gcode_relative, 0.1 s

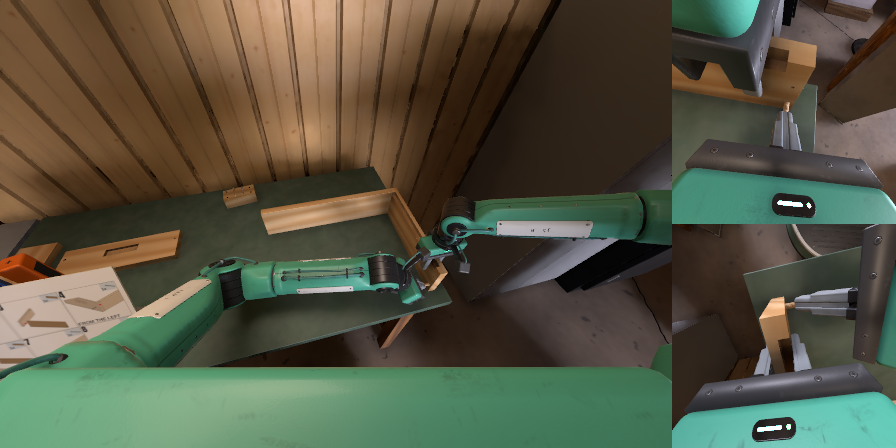R 469 -278 867, 0 1 -100, -22 98 1, 22. L 418 -249 830, 17 -67 -73, -97 -24 -1, 0. Base. Head 0 50. Camera 131 -3 1459, 64 0 -77, 0 -100 0

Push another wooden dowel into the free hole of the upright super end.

T1 G91 G1 X0.9 Y-2.6 Z0.0 A-0.8 B-0.3 C0.5 S0.1
T2 G91 G1 X-1.5 Y5.8 Z2.0
